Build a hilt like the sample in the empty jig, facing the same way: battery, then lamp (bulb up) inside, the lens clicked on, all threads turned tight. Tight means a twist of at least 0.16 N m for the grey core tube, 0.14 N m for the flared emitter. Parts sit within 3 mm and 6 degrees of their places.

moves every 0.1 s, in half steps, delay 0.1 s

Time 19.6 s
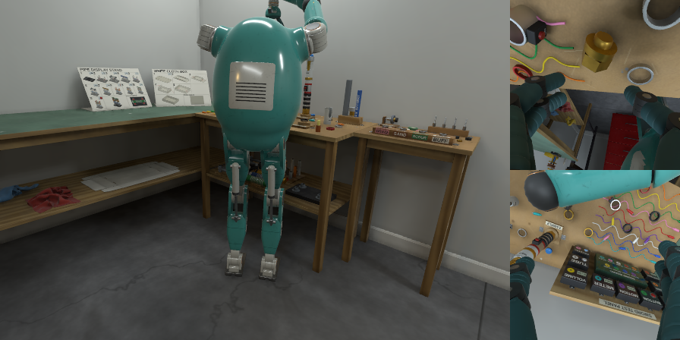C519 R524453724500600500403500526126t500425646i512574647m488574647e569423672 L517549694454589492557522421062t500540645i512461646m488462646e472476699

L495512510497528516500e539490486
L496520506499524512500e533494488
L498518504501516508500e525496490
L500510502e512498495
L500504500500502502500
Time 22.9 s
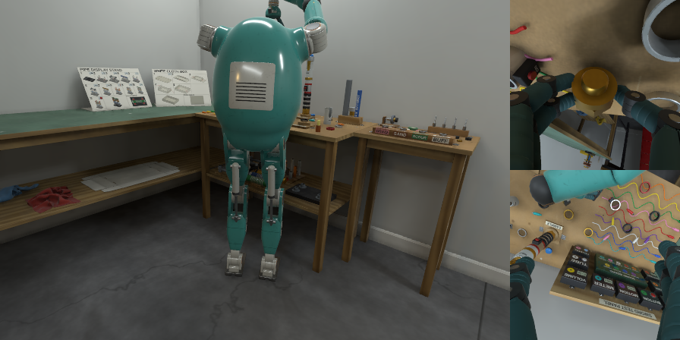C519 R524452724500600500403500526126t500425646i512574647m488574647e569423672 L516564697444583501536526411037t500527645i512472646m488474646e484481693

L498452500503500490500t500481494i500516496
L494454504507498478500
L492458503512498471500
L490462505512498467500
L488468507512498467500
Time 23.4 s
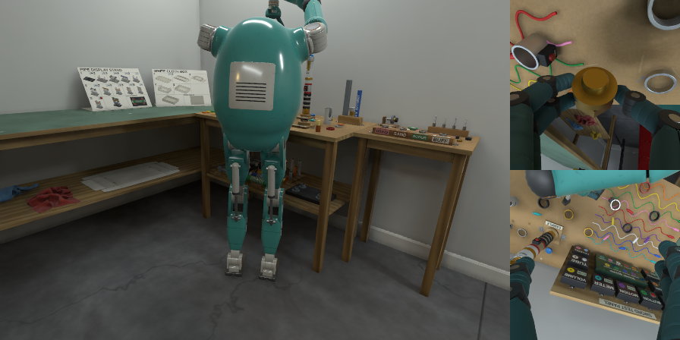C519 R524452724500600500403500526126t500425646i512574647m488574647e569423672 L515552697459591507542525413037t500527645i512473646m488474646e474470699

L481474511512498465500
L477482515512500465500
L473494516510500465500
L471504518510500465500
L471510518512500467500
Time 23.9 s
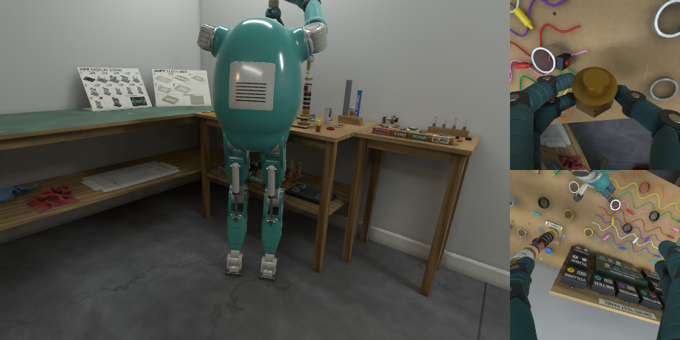C519 R524452724500600500403500526126t500425646i512574647m488574647e569423672 L510548701491598517550520416037t500527645i512473646m488474646e451463703

L471512516512502467500
L469512512512502465500
L467510508512502465500
L466504502512504465500
L468500496512504465500
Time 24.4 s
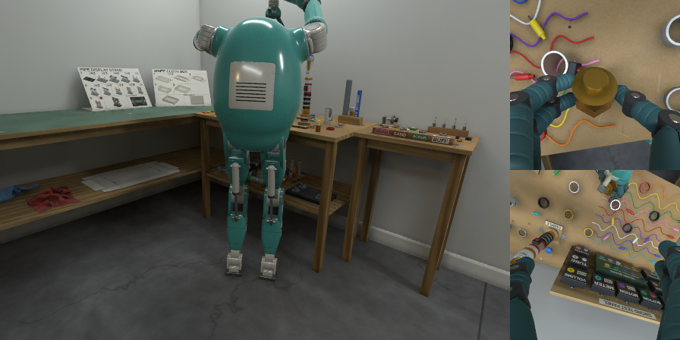C519 R524452724500600500403500526126t500425646i512574647m488574647e569423672 L503551704522593528554512417037t500527645i512473646m488474646e425468700

L479502487512504467500
L491510477514504467500
L504516476514504465500
L511520479512506465500e447580455
L515518483510506471500e448604439
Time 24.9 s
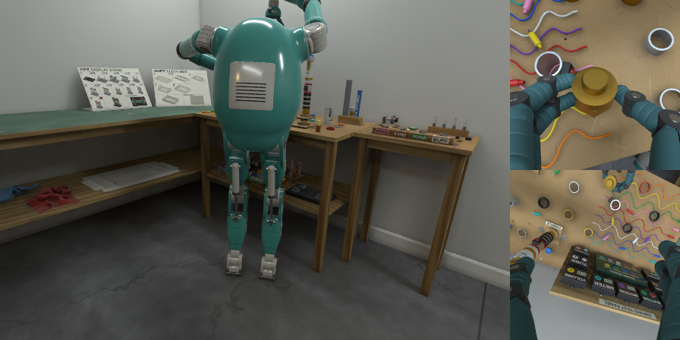C519 R524452724500600500403500526126t500425646i512574647m488574647e569423672 L501553700551578537554505416037t500527645i512473646m488474646e404479690

L509516489507504478500e451622419
L506512492507502482500e458626405
L504516492507502482500e471626394
L509520491509502479500e484630375
L511526489511502477500e496618366
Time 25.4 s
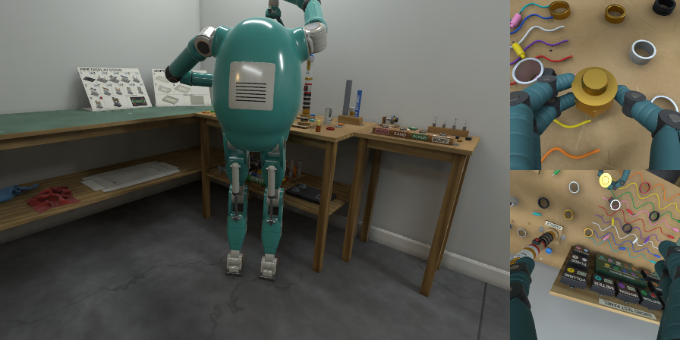C519 R524453724500600500403500526126t500425646i512574647m488574647e569423672 L504557697566563540551501414037t500527645i512473646m488474646e392510668

L513528487511502479500e509592384
L517530485509502485500e520568413
L515522489504500492500e517542449
L508510495
L502502498
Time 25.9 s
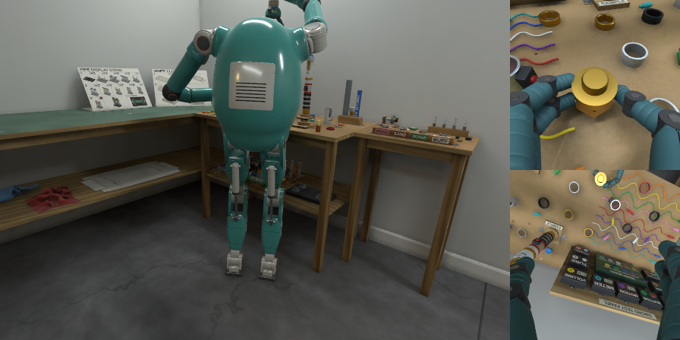C519 R524452724500600500403500526126t500425646i512574647m488574647e569423672 L508562694575550544550500413037t500527645i512473646m488474646e395532643

hold
hold
L500502500
L500506500e503506490
L502508498e505512484
L500508498500500498500e505512484
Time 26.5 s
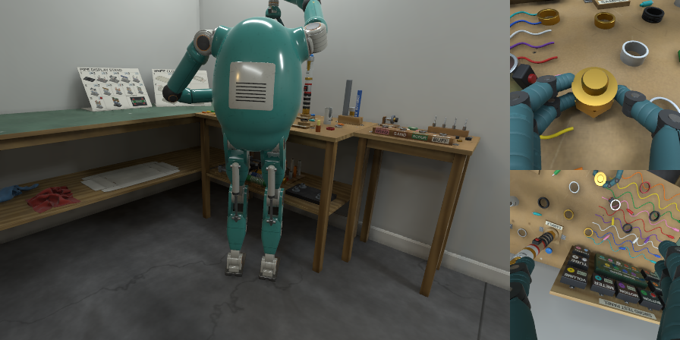C519 R524452724500600500403500526126t500425646i512574647m488574647e569423672 L508564694575550543550500413037t500527645i512473646m488474646e395533642

L500510500e505510486
L500508500e505508486
L500506500e507508486
L500510498e507510486
L500510500e507510488
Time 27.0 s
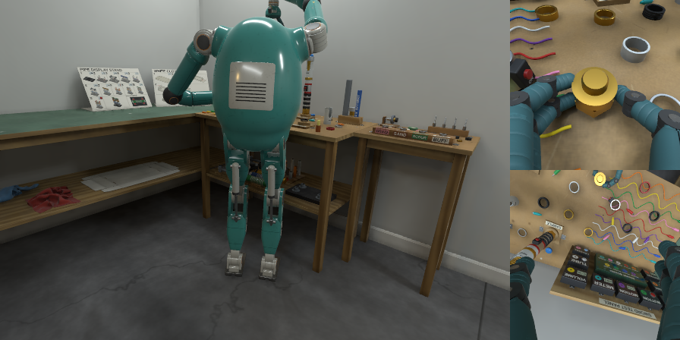C519 R524452724500600500403500526126t500425646i512574647m488574647e569423671 L508566694575550543550500413037t500527645i512473646m488474646e397535638

L500500500e500500500
hold
hold
hold
hold
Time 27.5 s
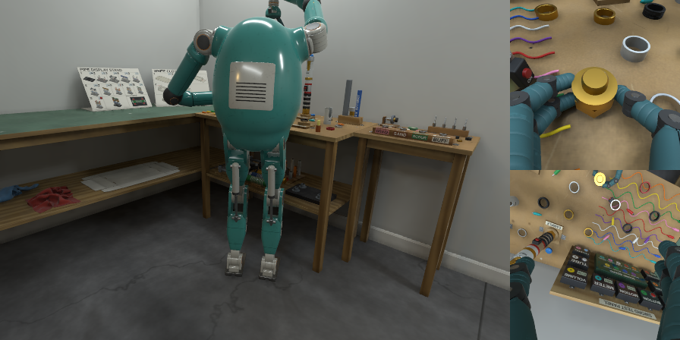C519 R524452724500600500403500526126t500425646i512574647m488574647e569423672 L508566694575550544550500413037t500527645i512472646m488474646e397536637

hold
R500500500
Lt500486496i500512497m500511497e502504496
Lt500495499i500504499m500504499
Lt500501500i500499500m500499500
Lt500502500i500498500m500498500
Lt500503500i500497500m500497500
Lt500504500i500496500m500496500
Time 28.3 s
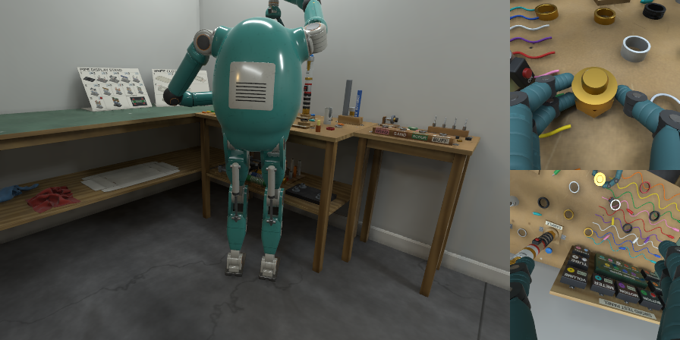C519 R524452724500600500403500526126t500425646i512574647m488574647e569423672 L508566694575550544550500414041t500529645i512471646m488472646e397536637

Lt500509500i500491500m500491500
Li500493500
Lm500494500
hold
L500498502498500502500e502500498
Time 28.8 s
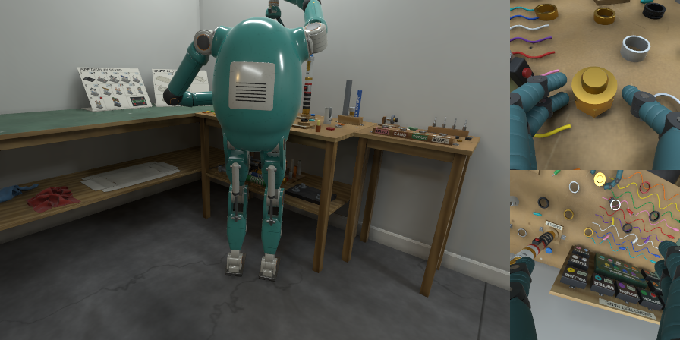C519 R524452724500600500403500526126t500425646i512574647m488574647e569423672 L508566694575550544550500413058t500538645i512463646m488464646e397536637

L500492502496500508500e510506501
L500486500491500513500e517510509
L502482500487498521500e526510530
L506474504484496529500
L506472504482492531500
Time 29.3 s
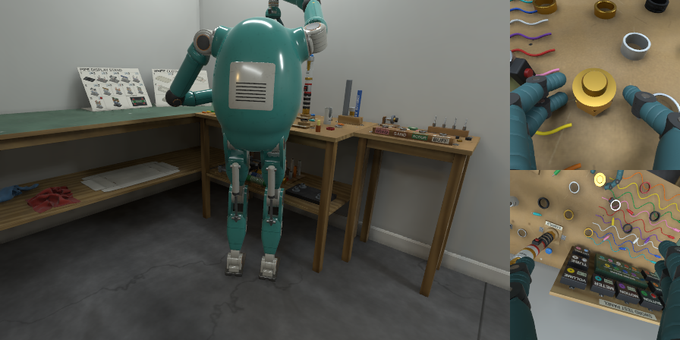C519 R524453724500600500403500526126t500425646i512574647m488574647e569423672 L508564694570559540551499414059t500539645i512462646m488463646e401538639

L504474500480488531500e549494577
L502478500480486529500e553492577
L502480502480484529500
L504486500478480527500
L504484500480480525500e562484562
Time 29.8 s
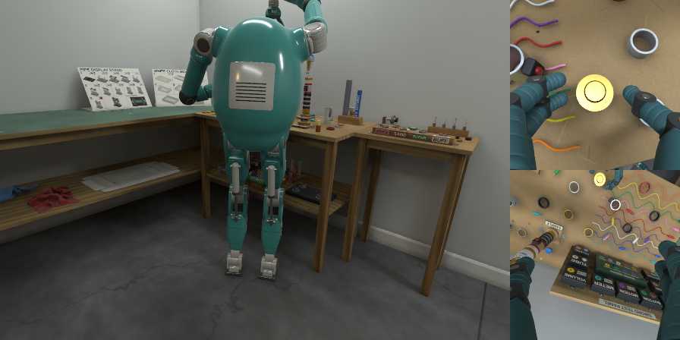C519 R524453724500600500403500526126t500425646i512574647m488574647e569423672 L508558695547582534560500420059t500539645i512462646m488463646e414537658

L504488500481478523500e554472566
L504490502481476521500e548468563
L502492502479474519500e547470553
L502490502479474517500e543468549
L504492502481472515500e539468543
